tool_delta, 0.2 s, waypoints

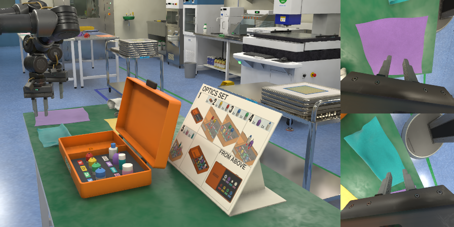R -543 445 1521, 0 100 0, -99 0 -14, 30. L -549 433 1777, 0 100 0, -100 0 -2, 32. Base. Camera 543, 0 28 96, 100 0 0

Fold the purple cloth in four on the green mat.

R489506497500500519500 L508496509500500503500
